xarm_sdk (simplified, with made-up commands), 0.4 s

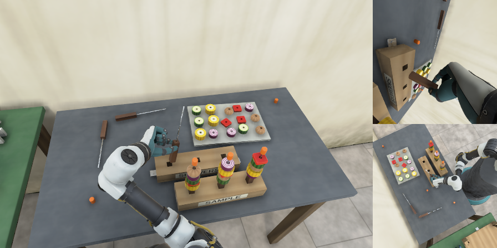R 326 -485 152, -39 -81 -44, 92 -34 -19, 3, tips 17 34 124, 16 61 125, 7 45 63, -10 43 56, -22 41 51. Base. Camera -8 -178 791, 44 -48 -76, -71 -70 4
arm.set_servo_cartesian([326.1, -484.7, 151.7, -156.2, 61.2, 90.9])
arm.set_gripper_position(30)
arm.move_thumb(16.9, 34.2, 124.0)
arm.move_index(16.2, 60.7, 125.4)
arm.move_middle(6.6, 44.7, 63.2)
arm.move_ring(-9.9, 43.1, 55.8)
arm.move_little(-21.7, 41.4, 50.9)
base.move(0.0, 0.0, 0.0)

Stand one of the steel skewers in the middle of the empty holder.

arm.set_servo_cartesian([283.7, -530.2, 155.1, -169.2, 74.4, 68.7])
arm.set_gripper_position(0)
arm.move_thumb(20.8, 63.5, 110.9)
arm.move_index(21.2, 30.9, 110.9)
arm.move_middle(6.5, 44.7, 63.1)
arm.move_ring(-10.2, 42.6, 55.9)
arm.move_little(-21.0, 40.6, 51.7)
base.move(0.1, 0.1, 0.0)
